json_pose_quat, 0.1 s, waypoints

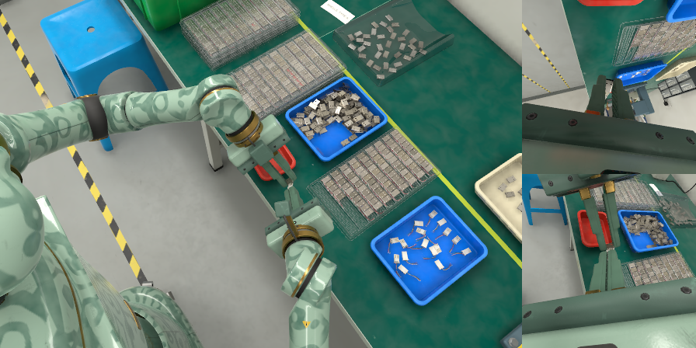R 518 19 122, 43 75 -51, 85 -15 50, 0. L 534 60 111, 28 -65 -71, 91 -6 41, 11. Camera 285 -210 915, 24 34 -91, 83 -55 1
{"right": {"position": [0.518, 0.019, 0.122], "rotation": [0.108, -0.583, -0.643, -0.484], "gripper": 0.000}, "left": {"position": [0.534, 0.060, 0.111], "rotation": [0.370, 0.719, 0.579, -0.102], "gripper": 0.011}}

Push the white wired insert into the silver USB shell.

{"right": {"position": [0.518, 0.019, 0.121], "rotation": [0.107, -0.585, -0.645, -0.479]}, "left": {"position": [0.535, 0.060, 0.111], "gripper": 0.000}}
